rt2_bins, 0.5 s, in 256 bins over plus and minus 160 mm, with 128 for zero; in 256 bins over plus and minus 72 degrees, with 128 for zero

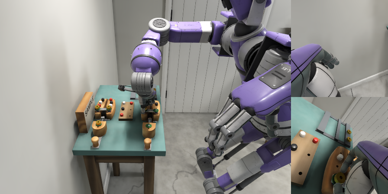R 446 -30 52, 0 0 -100, -22 -97 0, 13, tips 18 27 107, 17 67 108, 7 44 72, -10 40 64. L 269 441 332, 0 0 -100, -98 -18 0, 96, tips 15 12 123, 21 -106 124, 4 -106 125, -13 -107 122. Base. Camera 438 709 573, 1 -85 -52, -100 -1 0

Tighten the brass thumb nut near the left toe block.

0 129 125 128 128 128 230 219 128 128 128 128 128 128 128 128 128 128 128 129 128 128 128 128 128 128 0 128 128 128 128 128 128 128 128 128 128 128 128 128 128 128
